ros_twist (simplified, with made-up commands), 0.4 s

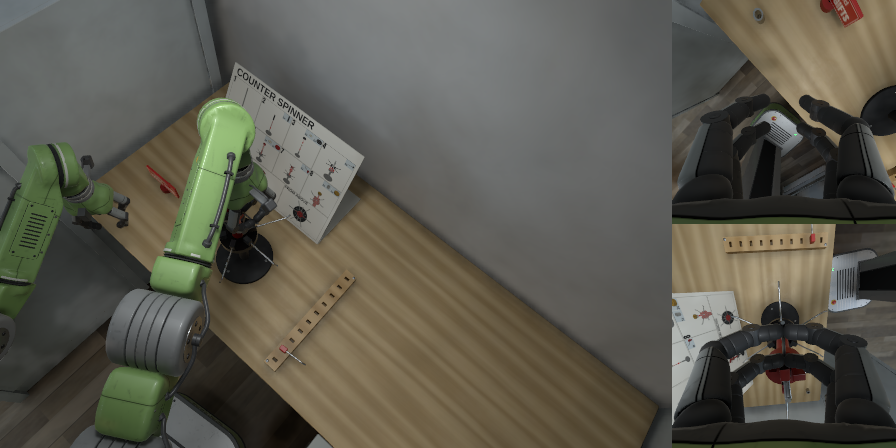R 617 -3 1137, -8 -11 -99, -98 16 6, 0, tips 19 -8 130, 18 7 130, -18 7 130, -18 -7 131. L 486 314 987, 7 6 -100, 64 -77 0, 31, tips 18 24 147, 18 -23 147, -18 -24 147, -18 24 147. Base. Camera 354 -302 1938, 40 17 -90, 54 -84 8

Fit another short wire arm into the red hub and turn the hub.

right_twist: {linear: {x: -0.001, y: 0.002, z: -0.013}, angular: {x: 0.00, y: 0.00, z: 0.00}}
right_gripper: {position: 0.000}
right_thumb: {thumb_x: 0.000, thumb_y: 0.000, thumb_z: 0.000}
right_index: {index_x: 0.000, index_y: 0.000, index_z: 0.000}
right_middle: {middle_x: 0.000, middle_y: 0.000, middle_z: 0.000}
right_ring: {ring_x: 0.000, ring_y: 0.000, ring_z: 0.000}
left_twist: {linear: {x: 0.000, y: 0.000, z: 0.000}, angular: {x: 0.00, y: 0.00, z: 0.00}}
left_gripper: {position: 0.032}
left_thumb: {thumb_x: 0.000, thumb_y: 0.000, thumb_z: 0.000}
left_index: {index_x: 0.000, index_y: 0.000, index_z: 0.000}
left_middle: {middle_x: 0.000, middle_y: 0.000, middle_z: 0.000}
left_ring: {ring_x: 0.000, ring_y: 0.000, ring_z: 0.000}
cmd_vel: {linear: {x: 0.000, y: 0.000}, angular: {z: 0.000}}
